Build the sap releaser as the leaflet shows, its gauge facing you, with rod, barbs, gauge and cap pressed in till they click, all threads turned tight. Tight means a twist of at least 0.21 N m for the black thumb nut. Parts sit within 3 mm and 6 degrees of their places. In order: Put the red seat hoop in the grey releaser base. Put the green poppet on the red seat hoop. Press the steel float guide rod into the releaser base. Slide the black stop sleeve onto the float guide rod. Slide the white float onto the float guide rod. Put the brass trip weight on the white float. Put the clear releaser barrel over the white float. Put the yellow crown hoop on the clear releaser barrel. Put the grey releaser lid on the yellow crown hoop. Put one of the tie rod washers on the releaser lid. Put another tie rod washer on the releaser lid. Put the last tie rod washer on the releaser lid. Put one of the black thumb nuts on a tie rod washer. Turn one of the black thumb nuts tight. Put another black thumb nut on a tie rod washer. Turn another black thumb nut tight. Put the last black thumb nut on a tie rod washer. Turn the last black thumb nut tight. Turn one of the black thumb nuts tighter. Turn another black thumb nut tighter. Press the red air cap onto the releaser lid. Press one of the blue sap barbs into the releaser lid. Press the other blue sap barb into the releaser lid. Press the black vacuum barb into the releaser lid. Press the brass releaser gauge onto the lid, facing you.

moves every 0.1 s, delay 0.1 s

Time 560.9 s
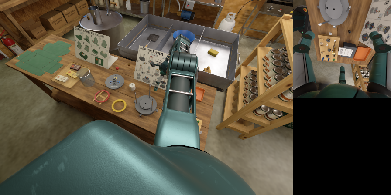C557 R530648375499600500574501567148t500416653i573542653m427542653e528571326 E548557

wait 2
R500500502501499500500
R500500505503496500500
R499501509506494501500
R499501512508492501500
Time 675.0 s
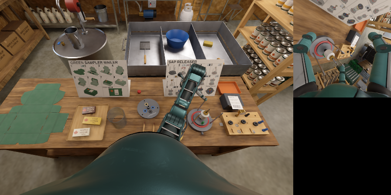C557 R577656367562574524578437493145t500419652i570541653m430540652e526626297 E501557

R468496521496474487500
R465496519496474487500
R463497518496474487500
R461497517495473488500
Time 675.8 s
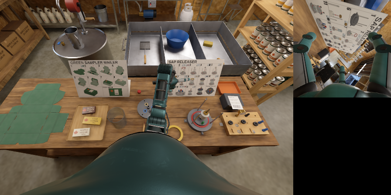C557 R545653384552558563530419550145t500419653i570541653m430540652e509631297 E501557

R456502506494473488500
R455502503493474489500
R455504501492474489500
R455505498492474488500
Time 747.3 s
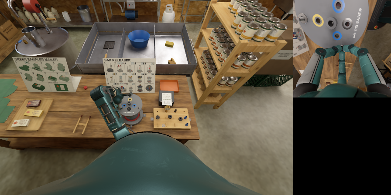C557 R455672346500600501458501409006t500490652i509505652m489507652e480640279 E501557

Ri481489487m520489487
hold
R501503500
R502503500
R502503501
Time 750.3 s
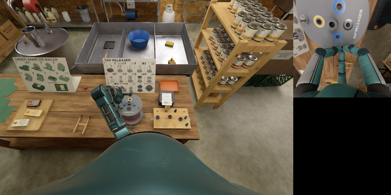C557 R455672347500600501458500409006t500490652i509505652m489507652e480639279 E501557

R496503499
R496503498
R498503497
R499503496
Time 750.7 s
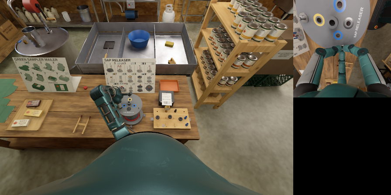C557 R454672347500600501458501409006t500490652i509505652m489507652e480639279 E501557

R500503496
R502503496
R503503497
R504503498
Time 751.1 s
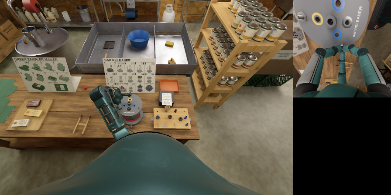C557 R454672346500600501458501409006t500490652i509505652m489507652e480640278 E501557

R504503500
R503500501
R503500501
R503499502
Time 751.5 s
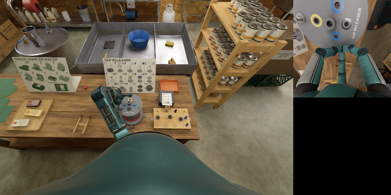C557 R455673345500600500458500409006t500490652i509505652m489507652e481640277 E501557

R502499502
R500499502
hold
hold
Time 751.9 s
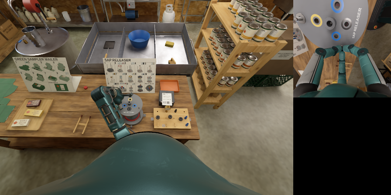C557 R455673346500600500458500409006t500490652i509505652m489507652e481640278 E501557

R500504500
R501508499
R501509499t500512493i484491489m517490489
R501507499t500511494i486492491m515491491
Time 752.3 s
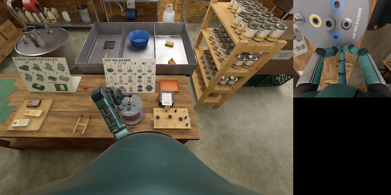C557 R455674345500600501458500409006t500490652i509505652m489507652e481640277 E501557

R501505499t500512493i484491489m517490489
Rt500514493i482490488m519489488
Rt500515492i481489487m520489487
hold
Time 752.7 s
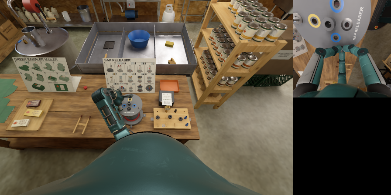C557 R455676345500600501458501409006t500490652i509505652m489507652e481640277 E501557

Rt500514492
Rt500508494i488493491m513492491
Rt500497498i500500497m502499497
Rt500489501i509505500m493504500
Rt500488502i511506502m492505501
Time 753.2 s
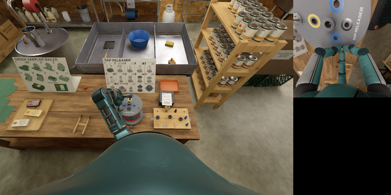C557 R455676345500600501458500409007t500489650i510505651m488507652e481640276 E501557

R500500500t500491502
Rt500497501i504502501
hold
hold
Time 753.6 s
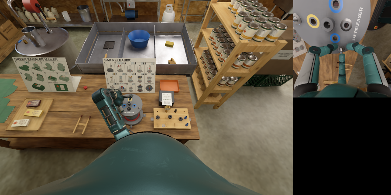C557 R455676345500600500458500409028t500477653i519511653m481511653e481640276 E501557

hold
R500490500
R501480500t500504500i498499500m503499500
R505477499t500503499i497498499m503498499
R512478497500501500500t500508497i490494496m510494496
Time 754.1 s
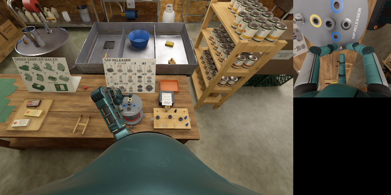C557 R455672345500600501458501409027t500479653i519511652m481511653e481640277 E501557

R524483495t500501500i499499500m501499500
R536490493499502500500t500506498i494497497m506496497
R547499490499502500500t500498501i503502502m497502502
R554506488500502500500
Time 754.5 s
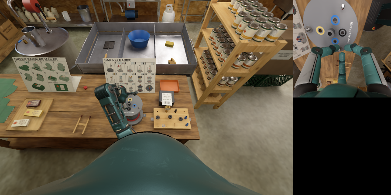C557 R465665343500600501456500410015t500484651i514508651m487508651e484641277 E501557

R556511488500502500500i503502502
R555513489m499501501
R551517489500502499500
R547521490500502499500
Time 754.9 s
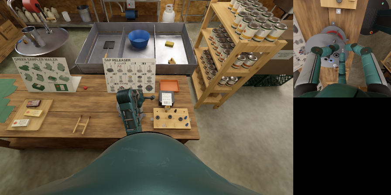C557 R488669338499600500454500411020t500482652i516509652m484509652e495645268 E501557

R545526490500502499500
R544532490
R543537491500502499500
R542539491
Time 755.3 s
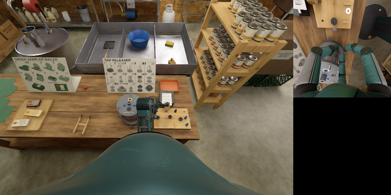C557 R508680334499600500452500412020t500482652i516509652m484509653e500647257 E501557

R538537492500501500500
R533534493500501500500
R528529494500501499500
R522523496
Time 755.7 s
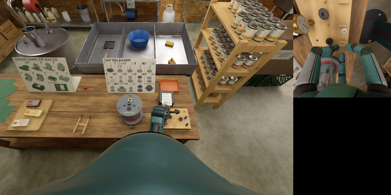C557 R525696330499600500450499413020t500482652i516509652m484509653e501648252 E501557

R513518498501501499500
R505514499
R500509499
hold
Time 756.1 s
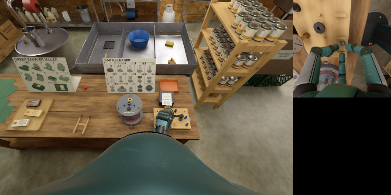C557 R531704329499600500449500414020t500482652i516509652m484509653e502648251 E501557

hold
hold
R500506499
R500512498
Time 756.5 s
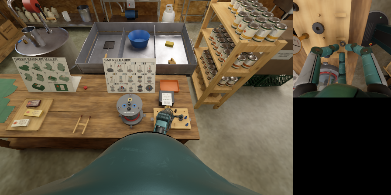C557 R531705329500600500449500414020t500482652i516509652m484509653e502648251 E501557

R500514498
R500514500500499500500
R500512500
R500509500
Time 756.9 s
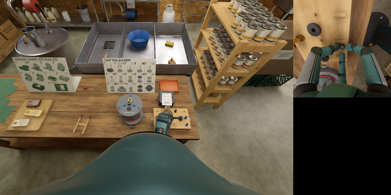C557 R531711328500600500449500414020t500482652i516509652m484509653e502648251 E501557

R500505500
hold
Rt500504500i496498500m504498500
hold
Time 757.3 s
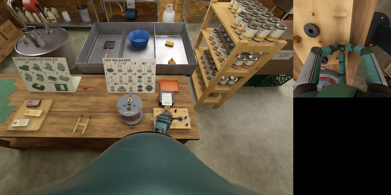C557 R531713329500600500450500414019t500482652i516509652m485509652e502648251 E501557

Rt500504500i496498500m504498500
Rt500504500i496498500m504498500
Rt500504500i496498500m504498500
Rt500504500i496498500m504498500
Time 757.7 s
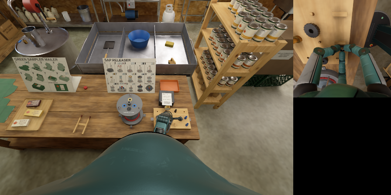C557 R531713329500600500450500414010t500487652i511507652m488507652e502648251 E501557

Rt500504500i496498500m504497500
Rt500504501i499500500m501500500
Rt500503498i494497497m506497497
Rt500509494i487492491m513492491
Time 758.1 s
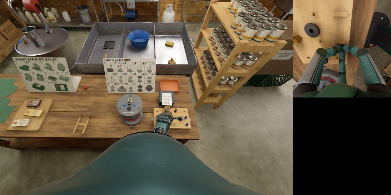C557 R531712329500600501450500414006t500491654i510506653m490506653e502648251 E501557

Rt500514491i480488486m520488486
Rt500515491i478488485m521488485
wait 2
R499491500
R498480500
R492469503500498500500
